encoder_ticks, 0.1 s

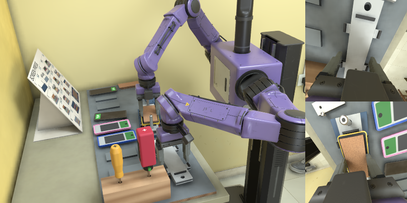R joints 150 -9 39 96 4 -65 -25, 439 26 69, 0 0 -100, 100 -2 0, 55. L joints 147 81 39 126 -45 -110 -2, 392 330 46, 0 0 -100, -98 -18 0, 77. Torso joints 657. Base. Camera 514 1118 662, -7 -89 -45, -99 11 -6
3759,1941,2487,3139,2094,1304,1764,55,3726,2974,2490,3487,1536,795,2021,77,657,0,0,2048

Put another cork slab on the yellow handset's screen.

3759,1939,2487,3138,2093,1304,1765,51,3722,2975,2488,3489,1528,801,2018,77,656,0,0,2048
